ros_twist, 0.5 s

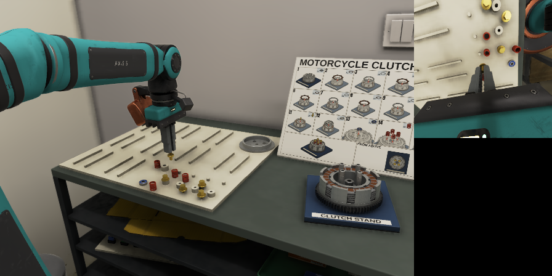R 481 -26 946, 1 0 -100, -98 20 0, 6. Camera -292 -443 1312, 86 35 -37, 35 -94 -6

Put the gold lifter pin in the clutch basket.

twist: {linear: {x: -0.010, y: -0.204, z: 0.070}, angular: {x: -0.01, y: 0.00, z: 0.13}}
gripper: {position: 0.000}
